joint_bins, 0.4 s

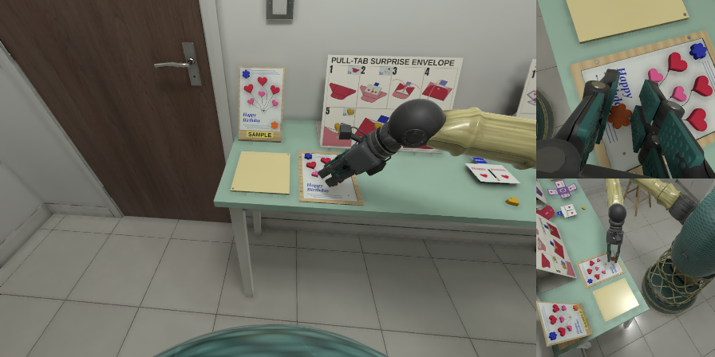R joints 123 72 68 137 94 57 17, 574 -199 73, 37 41 -83, 75 -66 0, 25. Torso joints 423. Camera 133 -6 476, 73 -4 -68, -5 -100 0

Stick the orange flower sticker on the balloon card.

130 149 123 130 128 135 114 45 128
